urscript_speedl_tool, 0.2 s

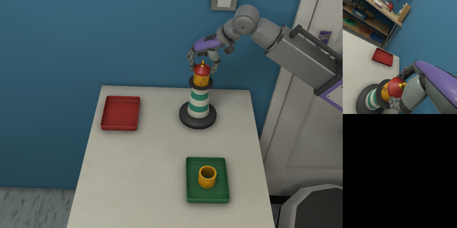R 115 742 943, 1 100 0, -91 1 41, 49, tips 16 15 122, 24 78 123, 6 79 123, -8 30 72, -16 31 63. Camera 970, 1 71 70, 100 -2 0

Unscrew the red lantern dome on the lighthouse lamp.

speedl(in_tool([0.002, -0.003, -0.001, 0.01, 0.00, -2.24]), a=5)
rq_move(160)
set_thumb([-0.007, -0.066, 0.025])
set_index([0.001, 0.039, 0.005])
set_middle([0.002, 0.035, 0.010])
set_ring([0.001, -0.004, -0.015])
set_little([-0.001, -0.005, -0.015])
